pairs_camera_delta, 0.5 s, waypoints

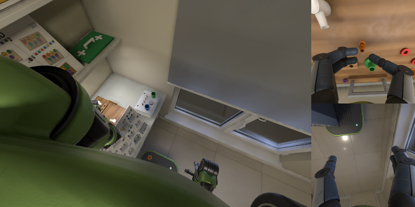R 250 474 792, 5 38 92, 42 -85 33, 126, tips 0 -75 146, 12 74 147, -12 74 147. L -490 169 1007, 0 47 88, -59 71 -38, 22, tips 0 20 129, 12 -19 131, -12 -19 130. Base. Head 25 62. Camera 1040, 0 -47 -88

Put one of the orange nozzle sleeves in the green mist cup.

R: position x=+0 y=+0 z=+0 rotation rx=+0.1 ry=-0.1 rz=+0.0 index index_x=+0 index_y=+0 index_z=+0 middle middle_x=+0 middle_y=+0 middle_z=+0 | L: position x=+1 y=+16 z=+31 rotation rx=+0.1 ry=+0.2 rz=+0.1 grip=+1 thumb thumb_x=+0 thumb_y=+0 thumb_z=+0 index index_x=+0 index_y=+0 index_z=+0 middle middle_x=+0 middle_y=+0 middle_z=+1 | head pan=+0.1 tilt=+0.0
